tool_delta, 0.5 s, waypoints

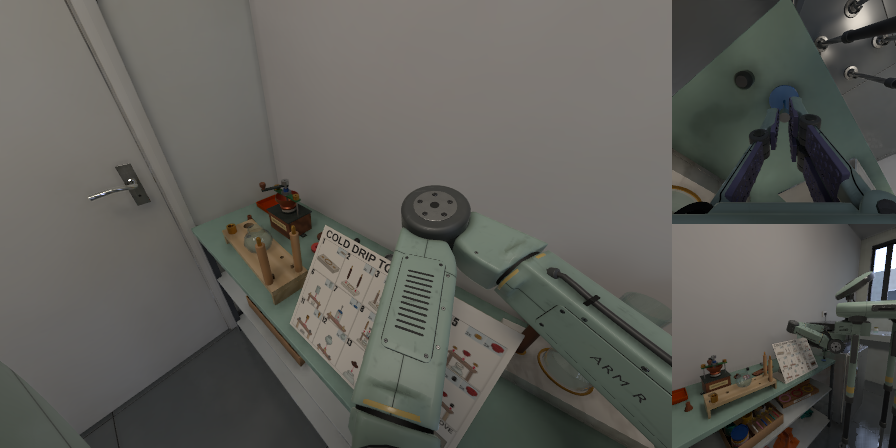R 328 491 -22, 0 100 0, -98 0 -20, 10. Base. Camera 1347, 0 57 82, 100 0 0

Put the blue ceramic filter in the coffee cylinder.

R499500482500500500490 B500500500
